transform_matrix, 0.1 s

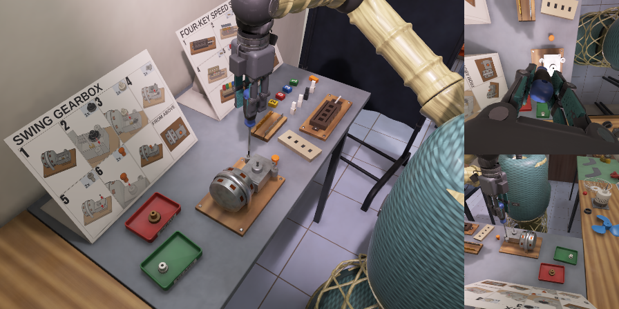R 543 81 255, 0 -1 -100, -96 29 0, 31. Camera 190 639 761, 41 -56 -72, -81 -59 0
matrix: -0.291 -0.957 0.000 0.543 -0.957 0.291 -0.007 0.081 0.007 -0.002 -1.000 0.255; gripper: 0.031

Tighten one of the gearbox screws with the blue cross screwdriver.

matrix: -0.308 -0.951 0.000 0.544 -0.951 0.308 -0.007 0.081 0.007 -0.002 -1.000 0.250; gripper: 0.000
